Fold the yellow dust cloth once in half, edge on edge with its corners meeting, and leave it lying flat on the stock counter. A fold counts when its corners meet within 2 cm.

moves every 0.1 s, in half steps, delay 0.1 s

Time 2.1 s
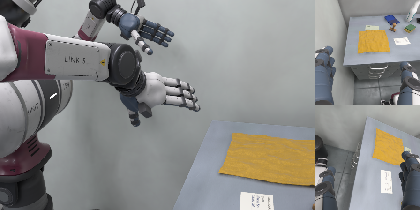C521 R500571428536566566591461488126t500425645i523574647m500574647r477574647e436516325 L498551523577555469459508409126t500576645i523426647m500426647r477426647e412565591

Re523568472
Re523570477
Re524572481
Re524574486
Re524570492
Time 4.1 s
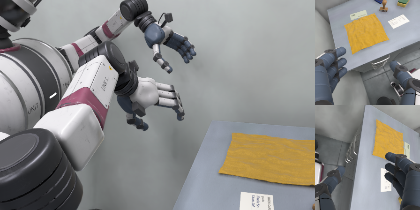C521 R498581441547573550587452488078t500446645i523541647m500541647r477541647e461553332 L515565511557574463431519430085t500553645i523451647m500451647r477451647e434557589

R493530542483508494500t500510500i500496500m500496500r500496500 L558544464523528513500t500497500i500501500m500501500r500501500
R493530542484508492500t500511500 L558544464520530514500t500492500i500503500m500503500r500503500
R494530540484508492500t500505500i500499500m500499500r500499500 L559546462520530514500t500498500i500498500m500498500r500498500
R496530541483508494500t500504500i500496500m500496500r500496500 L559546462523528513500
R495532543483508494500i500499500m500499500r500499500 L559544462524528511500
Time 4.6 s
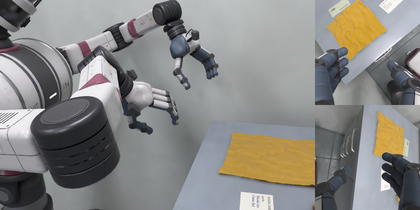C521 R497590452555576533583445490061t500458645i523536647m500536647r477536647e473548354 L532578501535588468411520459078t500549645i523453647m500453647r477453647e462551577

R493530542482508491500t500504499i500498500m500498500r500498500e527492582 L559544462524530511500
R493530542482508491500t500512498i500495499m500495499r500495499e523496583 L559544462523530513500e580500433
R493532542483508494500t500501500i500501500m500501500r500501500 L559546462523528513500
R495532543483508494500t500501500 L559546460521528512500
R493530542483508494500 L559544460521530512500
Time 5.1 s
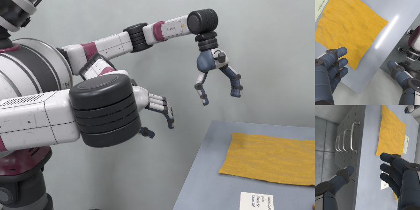C521 R496598463562577517578438493053t500463645i523534646m500534646r477534646e479547376 L547590491516596479402514488079t500550645i523452647m500452647r477452647e482551558

R494530540484508492500 L559544462523530513500
R496532539486508493500 L558546464522528510500
R500536534485506494500e498516574 L553548466520524509500
R502540529487506495500 L548552473517520506500
R508548520491504497500 L542556479513518505500
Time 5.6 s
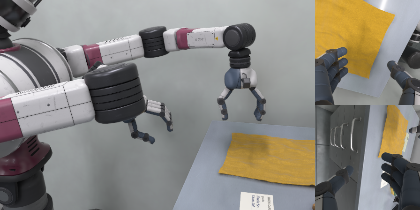C521 R495606471567575503575433497055t500463645i523536647m500536647r477536647e479547393 L560602483503600494401504512079t500550645i523452647m500452647r477452647e494551537

R513552511495502496500 L535560485509512503500
R518556504 L530560494506506502500
R520554499498500499500e502532505 L522556499504502500500
R518548496 L516546502
R515536495 L512536502
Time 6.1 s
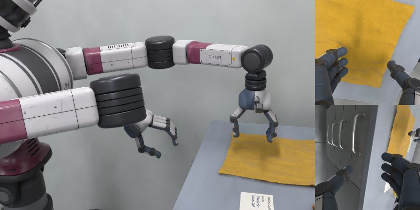C521 R499620473568573498573432499055t500463645i523536647m500536647r477536647e479554400 L567617480499600500402499520079t500550645i523452647m500452647r477452647e499557522

R510524495 L508524501
R505516498 L504516501
hold
L500502500
hold
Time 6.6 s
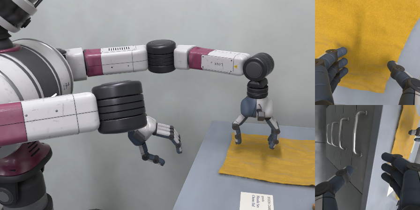C521 R501624472568573499573432499055t500463645i523536647m500536647r477536647e479557400 L569621481500600500402500520079t500550645i523452647m500452647r477452647e500560520

hold
L500502500
L500516500
L500526500
L500522500497502501500
L500510500
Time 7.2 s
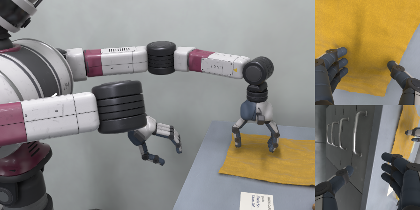C521 R501624472568573499573432499055t500463645i523536647m500536647r477536647e479557400 L569625481500600500402500520079t500550645i523452647m500452647r477452647e500561520

L500506500500500500500
L500506500
L500506500
hold
L500502500
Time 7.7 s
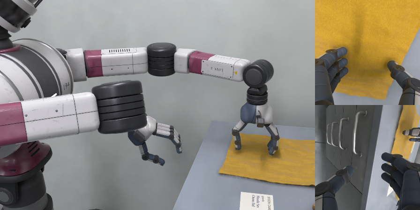C521 R501624472568573499573432499055t500463645i523536647m500536647r477536647e479557400 L569627481500600500402500520079t500550645i523452647m500452647r477452647e500563520

L500504500
L500508500
L500508500
hold
hold
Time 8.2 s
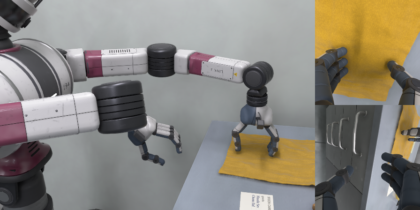C521 R501624472568573499573432499055t500463645i523536647m500536647r477536647e479557400 L569628481500600500402500520079t500550645i523452647m500452647r477452647e500563520

hold
L500502500
L500504500
L500506500
L500508500
L500508500
L500508500
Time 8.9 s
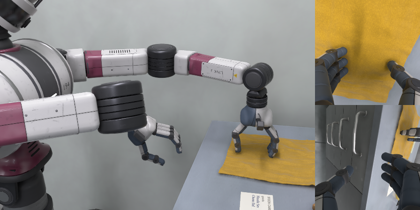C521 R501624472568573499573432499055t500463645i523536647m500536647r477536647e479557400 L569629481500600500402500520079t500550645i523452647m500452647r477452647e500564520

L500506500
hold
hold
hold
L500502500
L500504500
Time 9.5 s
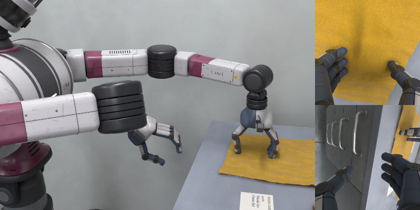C521 R501624472568573499573432499055t500463645i523536647m500536647r477536647e479557400 L569630481500600500402500520079t500550645i523452647m500452647r477452647e500564520

L500506500
L500506500
L500508500i500499500m500499500r500499500
hold
L500506500t500500499
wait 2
L497506501i500499500
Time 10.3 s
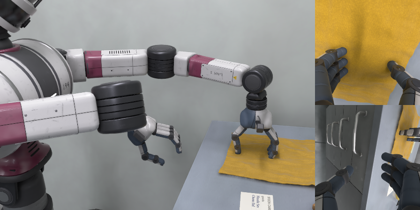C521 R501624472568573499573432499055t500463645i523536647m500536647r477536647e479557400 L569631481501600500402501520079t500550645i523452647m500452647r477452646e500565520

L493506502m500499500r500499500
L484506503
L472506507
L461506509
L451506512499498502500
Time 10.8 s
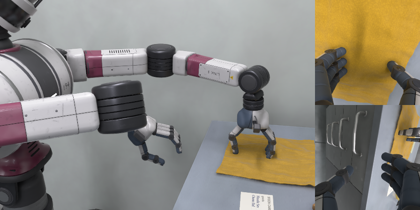C521 R501624472568573499573432499055t500463645i523536647m500536647r477536647e479557400 L566631481501600500402501520080t500549644i523451646m500451646r477451646e499564524

L444506514t500501500
L439506514501498503500t500502501i500501500m500501500r500501500
L438508513501498503500
L438508513m500502500r500502500
L444508514r500502501
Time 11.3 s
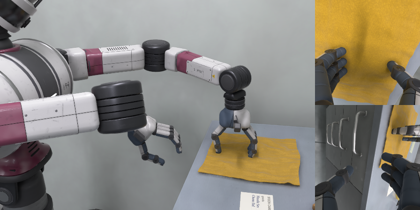C521 R501624472568573499573432499055t500463645i523536647m500536647r477536647e479557400 L550631484501600500402501518080t500549645i523451646m500451646r477451646e493563541

L453506513499498502500i500502501
L463506508
L473506505
L483508505r500503500
L492508504i500501500m500499500
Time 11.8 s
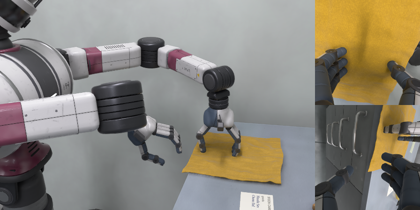C521 R501624472568573499573432499055t500463645i523536647m500536647r477536647e479557400 L541631486501600499402501517079t500550645i523452647m500452646r477451647e490562547

hold
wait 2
L497498501t500498500i500503500m500504500r500504500
L497490503t500489500i500511500m500512500r500512500
R503502499 L497478508500500496500i500511500
R503502499 L494468517499500491500t500490500i500505500m500505500r500505500
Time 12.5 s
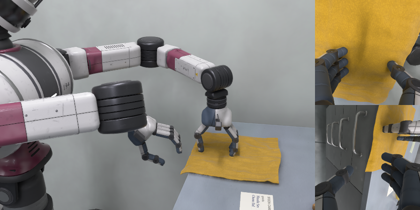C521 R501624472568573499573432499055t500463645i523536647m500536647r477536647e479557400 L540630487500600499402500517075t500548645i523455647m500455646r477456647e490562548

R505506498 L488468532497500484500i500505500m500504500r500504500
R508508496 L483474545496500477500t500495499i500507499m500507499r500507499
R510510497500502500500 L479484558495500468500t500498500i500503500m500502500r500502500
R510512495 L475490568494500464500t500493499i500503500m500503500r500503500
R510514495 L472496571495498462500t500501500i500498500m500498500r500498500
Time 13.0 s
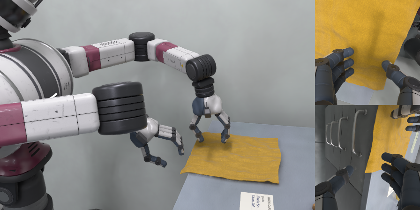C521 R503626472568573498573432498055t500463645i523536647m500536647r477536647e480558399 L537623496518598497403518517054t500538645i523466646m500466646r477466646e480559562

R513514494 L472496571493498461500t500501500i500499500m500499500
R513512494 L473496569493500461500
R510512495 L475498569495500462500r500499500
R510512495 L477504564495500466500
R513512494e501514492 L480512554494500470500
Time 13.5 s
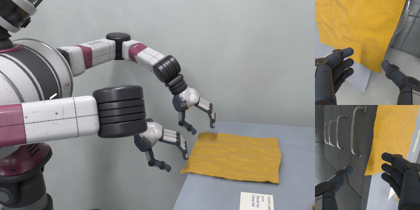C521 R506630470568573498573432498055t500463645i523536647m500536647r477536647e480559398 L530621516554584491417554514055t500537645i523464647m500465646r477464646e449562584

R515512493 L487526540496500477500
R517512494 L495538526498500482500
R517512495 L500546511
R514510497 L504546501
R510506497 L506536496500500500500
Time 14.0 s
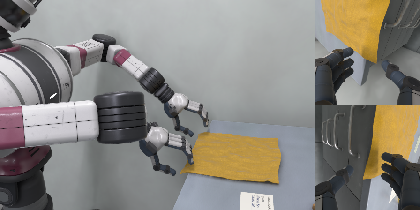C521 R510632469568573498573432498055t500463645i523536647m500536647r477536647e480561396 L528628523566574489427567513055t500537645i523464647m500465646r477464646e440563587

R506504496 L503524497
L501512498
hold
hold
hold
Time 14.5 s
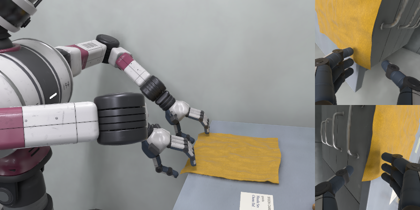C521 R511633468568573498573432498055t500463645i523536647m500536647r477536647e480562396 L529634523566574489427567513055t500537645i523464647m500465646r477464646e442564586

R505502498t500505500i500495500m500495500r500495500 L507500498t500495500i500505500m500504500r500505500
R510502495 L513502494499500497500
R518504492i500495500m500495500r500495500 L521502490t500495500i500505500m500505500
R522504491502500501500t500505500i500495500m500495500r500495500 L522504491t500495500i500505500m500504500r500505500
R521506490t500505500i500495500m500495500r500495500 L522502491t500495500i500505500m500504500r500505500
R515504493t500505500i500495500m500495500r500495500 L515502493t500495500i500505500m500504500
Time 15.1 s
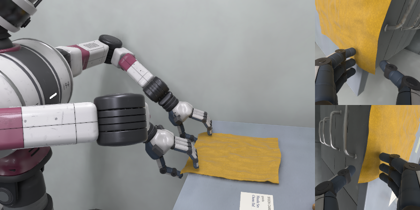C521 R515634467568573498573432498046t500467645i523531647m500531647r477531647e480562394 L533634521567573489428568512046t500533645i523470647m500469646r477469646e446564585

R508498495t500505500i500495500m500495500r500495500 L508496496t500495500i500505500m500504500r500505500
R503492497t500505500i500495500m500495500r500495500 L503492499t500495500i500505500m500504500r500505500
R498490499t500505500i500495500m500495500r500495500 L498490499t500495500i500505500m500504500
R496490500t500505500i500495500m500495500r500495500 L496490500t500495500i500505500m500504500r500504500
R496490500t500505500i500495500m500495500r500495500 L495488502t500495500i500505500m500504500r500504500
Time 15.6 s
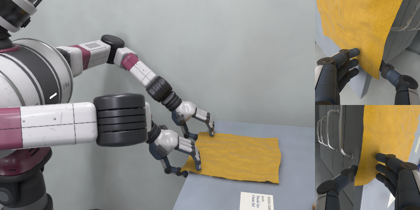C521 R517633466568573499573432498032t500474645i523523647m500523647r477523647e480561393 L535633520567573489428568512034t500526645i523477647m500475646r477476646e448564584

R496488500t500505500i500495500m500495500r500495500 L496488500t500495500i500505500m500504500r500504500
R496488500t500505500i500495500m500495500r500495500 L496490500t500495500i500505500m500504500r500504500
R496490500t500505500i500495500m500495500r500495500 L496490500t500495500i500505500m500504500r500504500
R496490499t500505500i500495500m500495500r500495500 L497490501t500495500i500505500m500504500r500504500
R498490499t500505500i500495500m500495500r500495500 L500490500t500495500i500505500m500504500r500504500
